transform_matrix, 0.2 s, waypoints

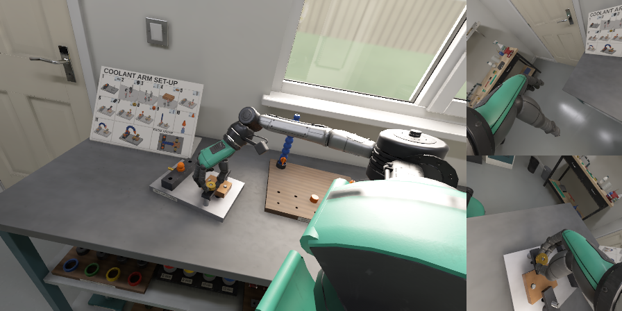R 422 -441 82, -1 -1 -100, 51 86 -1, 19, tips 16 27 124, 24 61 125, 6 62 126, -10 40 59, -21 40 54. L 555 -37 489, 0 0 -100, -100 0 0, 96, tips 15 12 123, 21 -106 124, 4 -106 125, -13 -107 122, -28 -104 102. Base. Head -53 26. Camera 135 -73 487, 45 -72 -53, -79 -60 14
right matrix: -0.860 0.511 -0.011 0.422 0.511 0.860 -0.009 -0.441 0.005 -0.013 -1.000 0.082; gripper: 0.019; thumb: 0.016 0.027 0.124; index: 0.024 0.061 0.125; middle: 0.006 0.062 0.126; ring: -0.010 0.040 0.059; little: -0.021 0.040 0.054
left matrix: 0.001 -1.000 -0.001 0.555 -1.000 -0.001 -0.002 -0.037 0.002 0.001 -1.000 0.489; gripper: 0.096; thumb: 0.015 0.012 0.123; index: 0.021 -0.106 0.124; middle: 0.004 -0.106 0.125; ring: -0.013 -0.107 0.122; little: -0.028 -0.104 0.102
base: 0.000 0.000 0.000
head: -0.932 0.460

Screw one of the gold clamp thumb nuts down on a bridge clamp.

right matrix: -0.534 0.846 -0.002 0.424 0.845 0.534 -0.007 -0.444 -0.005 -0.006 -1.000 0.083; gripper: 0.004; thumb: 0.016 0.042 0.120; index: 0.022 0.051 0.122; middle: 0.006 0.052 0.121; ring: -0.010 0.041 0.057; little: -0.021 0.041 0.052
left matrix: 0.000 -1.000 -0.001 0.555 -1.000 0.000 -0.001 -0.038 0.001 0.001 -1.000 0.488
